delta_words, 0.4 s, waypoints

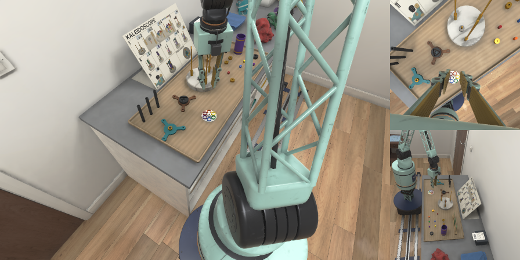R 59 547 639, -1 100 1, 98 0 21, 34. Base. Camera 718, 0 82 58, 100 0 0

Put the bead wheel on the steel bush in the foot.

R right 10 down 96 near 56 tipnear 1 cw 4 B500500500
